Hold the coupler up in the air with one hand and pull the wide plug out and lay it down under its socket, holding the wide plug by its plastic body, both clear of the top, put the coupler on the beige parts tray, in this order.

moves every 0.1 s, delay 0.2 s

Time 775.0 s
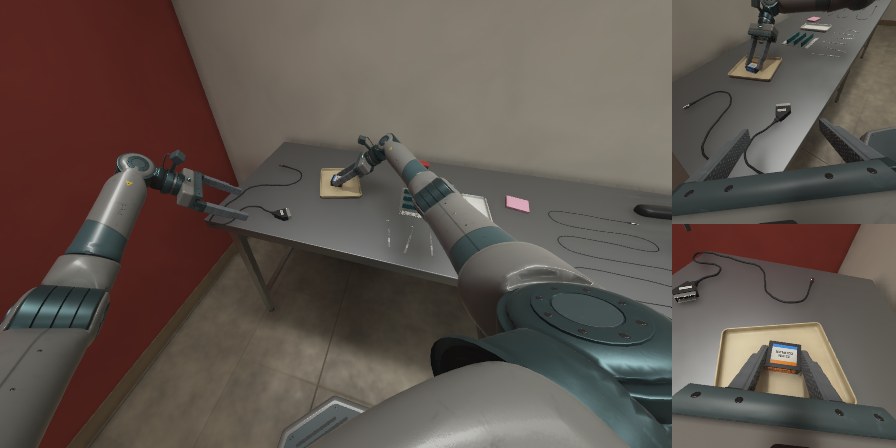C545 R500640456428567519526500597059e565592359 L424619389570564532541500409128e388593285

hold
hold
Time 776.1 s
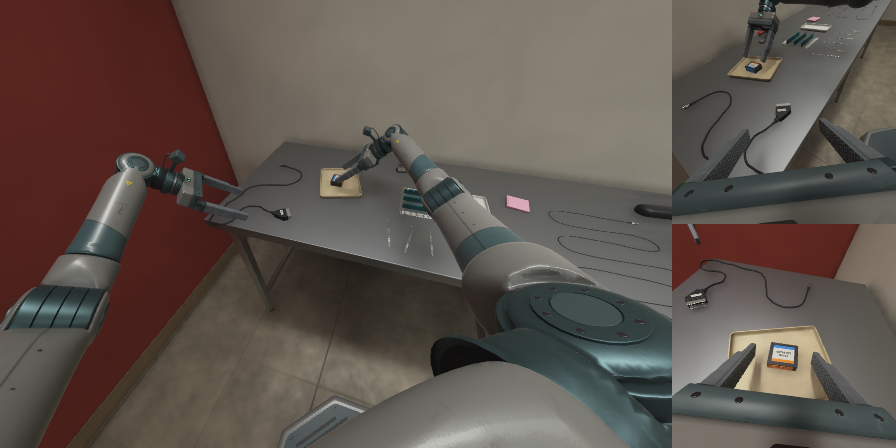C545 R505630455428567519526500597105e572591358 L424618389570564532541500409128e387593285

R521458492500500500507
R516467494
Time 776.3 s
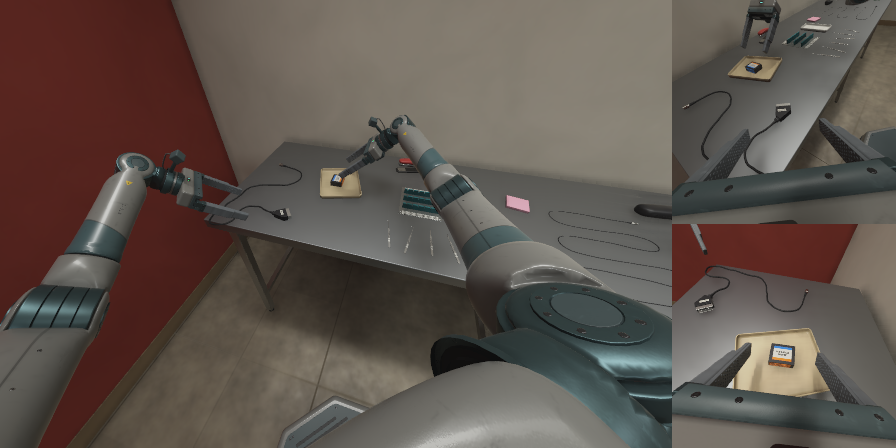C545 R509622453428567519526500597121e577588358 L424618389570564532541500409128e387593285

R510478495
R505488496
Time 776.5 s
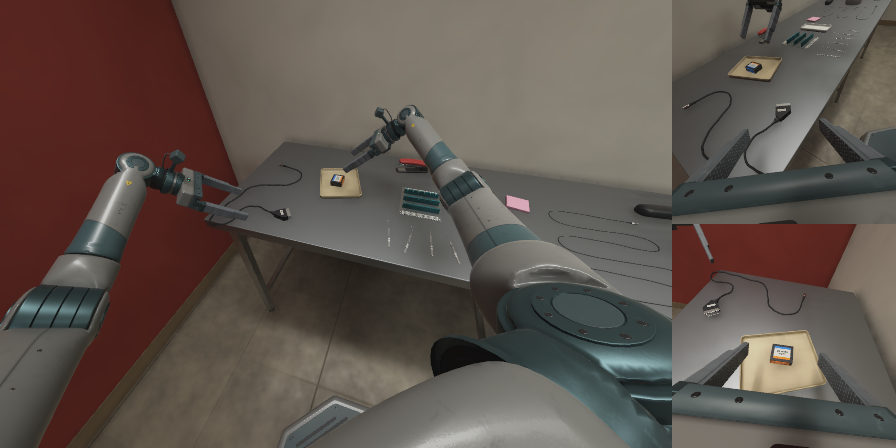C545 R513614452428567519526500597128e580586357 L424618389570564532541500409128e387593285

hold
R500497498
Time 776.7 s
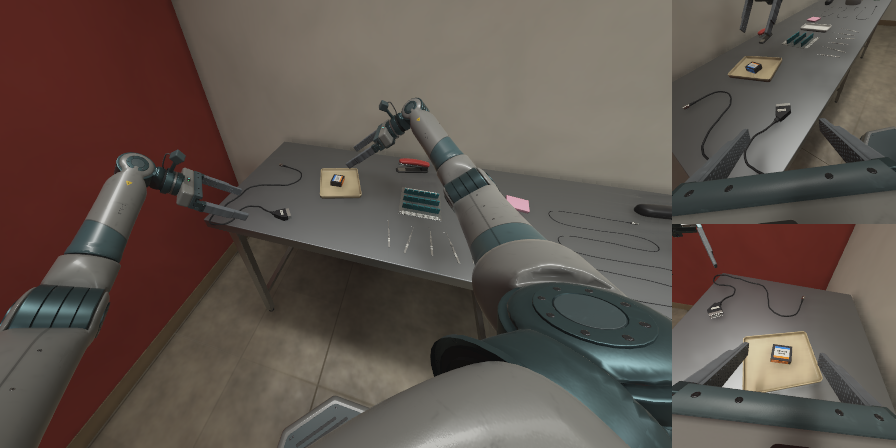C545 R515610452429567519526500597128e582584357 L424618389570564532541500409128e387593285

hold
hold
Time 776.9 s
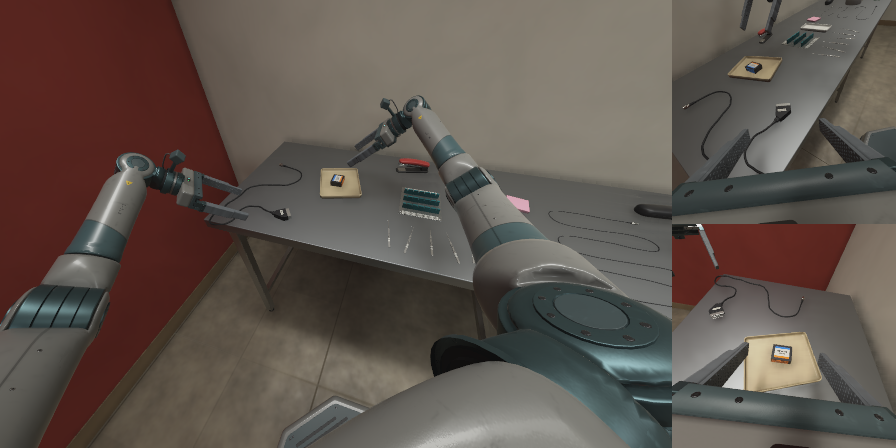C545 R516609451428567519526500597128e583583357 L424618389570564532541500409128e387593285

hold
hold
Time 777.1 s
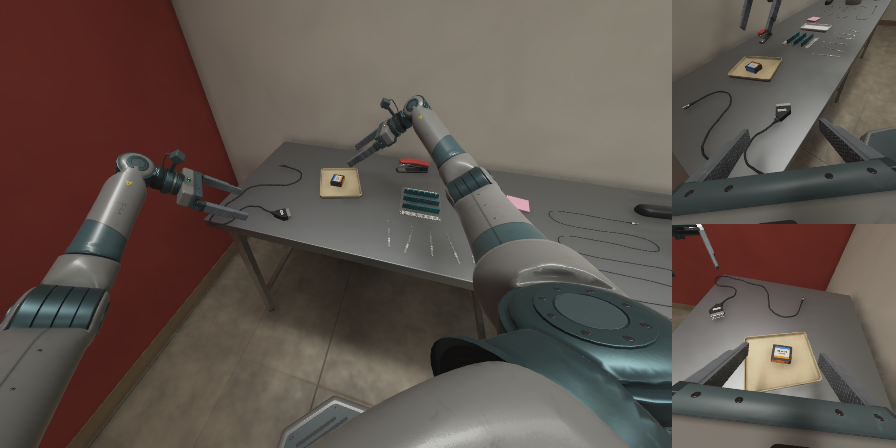C545 R516609452428567519526500597128e583583357 L424618389570564532541500409128e387593285

hold
hold
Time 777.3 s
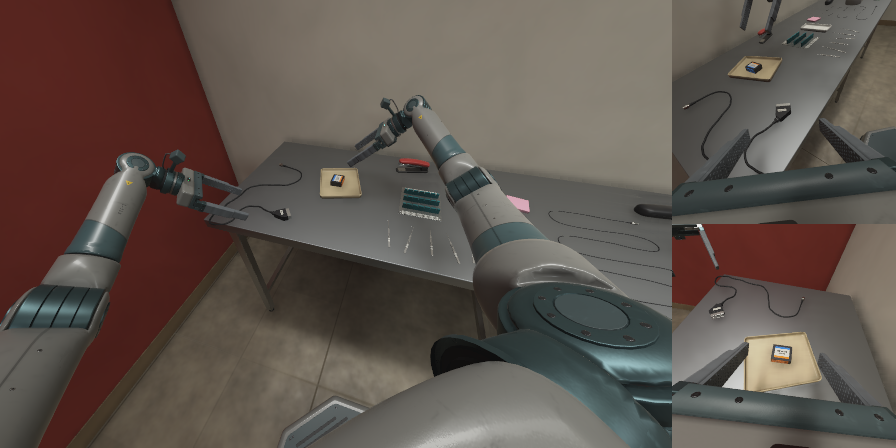C545 R516609452428567519526500597128e583583357 L424618389570564532541500409128e387593285

hold
hold
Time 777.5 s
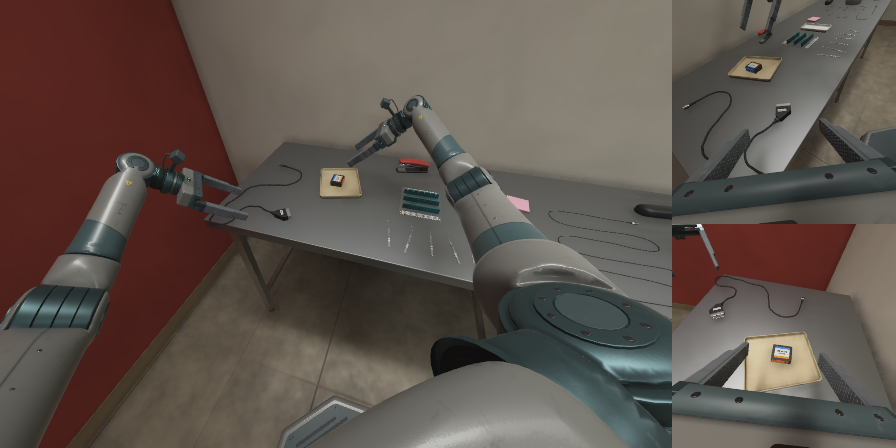C545 R516609452428567519526500597128e583583357 L424618389570564532541500409128e387593285

hold
hold
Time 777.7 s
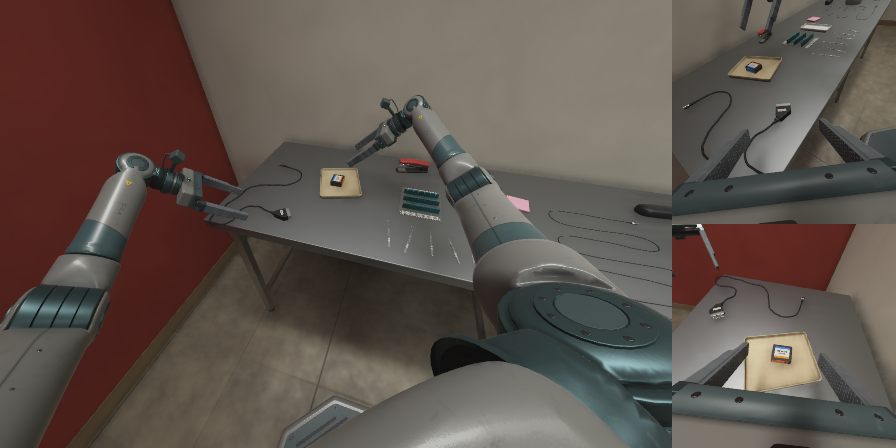C545 R516609452428567519526500597128e583583357 L424618389570564532541500409128e387593285

done
